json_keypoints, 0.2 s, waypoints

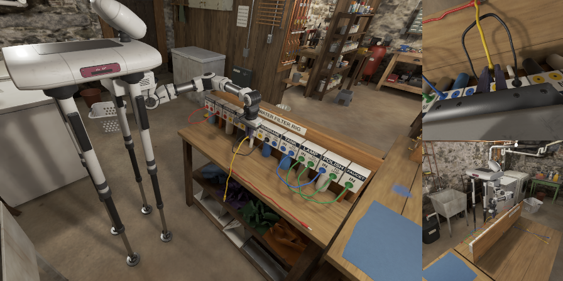R 535 -510 1036, 13 0 -99, 2 100 0, 11. Base. Camera -216 -997 1625, 56 58 -59, 74 -67 4
{"arm": {"points": [518.8, -510.4, 1154.6, 534.6, -526.1, 1035.7, 535.4, -494.8, 1035.8]}, "base": [0.0, 0.0, 0.000]}

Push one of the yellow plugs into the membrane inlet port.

{"arm": {"points": [542.8, -514.2, 1138.5, 559.4, -525.0, 1019.7, 559.8, -504.8, 1019.7]}, "base": [0.2, 0.0, 0.000]}
